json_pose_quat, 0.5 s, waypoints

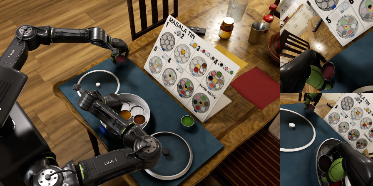R 414 15 52, 1 0 -100, 99 10 1, 35, tips 15 12 125, 14 79 126, 6 45 63, -10 42 56, -22 42 51. L 638 244 50, 0 0 -100, -100 0 0, 37, tips 15 -11 125, 15 -81 126, 6 -44 74, -10 -40 66, -21 -40 60. Base. Camera 38 -652 1158, 38 48 -79, 77 -63 0
{"right": {"position": [0.414, 0.015, 0.052], "rotation": [0.002, 0.671, 0.742, 0.004], "gripper": 0.035, "thumb": [0.015, 0.012, 0.125], "index": [0.014, 0.079, 0.126], "middle": [0.006, 0.045, 0.063], "ring": [-0.010, 0.042, 0.056], "little": [-0.022, 0.042, 0.051]}, "left": {"position": [0.638, 0.244, 0.050], "rotation": [0.000, -0.707, 0.707, 0.002], "gripper": 0.037, "thumb": [0.015, -0.011, 0.125], "index": [0.015, -0.081, 0.126], "middle": [0.006, -0.044, 0.074], "ring": [-0.010, -0.040, 0.066], "little": [-0.021, -0.040, 0.060]}, "base": [0.000, 0.000, 0.000]}

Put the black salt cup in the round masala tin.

{"right": {"rotation": [0.001, 0.670, 0.742, 0.003], "gripper": 0.042, "thumb": [0.015, 0.008, 0.124], "index": [0.014, 0.085, 0.126], "middle": [0.006, 0.042, 0.072], "ring": [-0.010, 0.040, 0.064], "little": [-0.021, 0.039, 0.058]}, "left": {"position": [0.638, 0.244, 0.049], "gripper": 0.020, "thumb": [0.016, -0.019, 0.124], "index": [0.016, -0.073, 0.125], "middle": [0.006, -0.044, 0.072], "ring": [-0.010, -0.040, 0.064], "little": [-0.021, -0.040, 0.058]}}
